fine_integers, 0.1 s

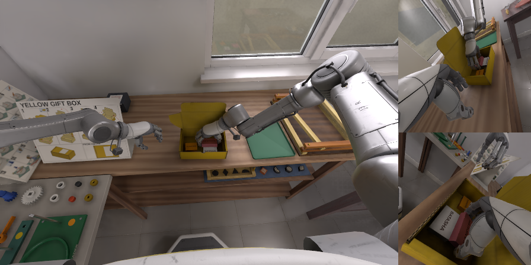R 599 -92 27, 8 0 -100, 7 100 0, 75, tips 11 3 134, 26 94 135, 7 95 135, -11 95 131. L 541 167 134, 8 -11 -99, -57 81 -14, 49, tips 13 -18 134, 25 -83 135, 7 -83 135, -11 -84 131. Base. Camera 131 -5 702, 62 -5 -78, -8 -100 0
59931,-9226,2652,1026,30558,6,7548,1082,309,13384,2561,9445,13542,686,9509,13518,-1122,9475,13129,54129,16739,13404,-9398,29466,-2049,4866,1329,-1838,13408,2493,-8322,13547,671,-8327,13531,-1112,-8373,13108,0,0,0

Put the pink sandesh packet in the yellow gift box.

60038,-9367,2259,1034,30557,-28,7627,1082,209,13384,2561,9545,13542,686,9609,13518,-1122,9575,13129,54239,16734,13327,-9401,29474,-2032,4866,1337,-1893,13404,2491,-8326,13546,667,-8333,13527,-1107,-8311,13110,-1,-1,2
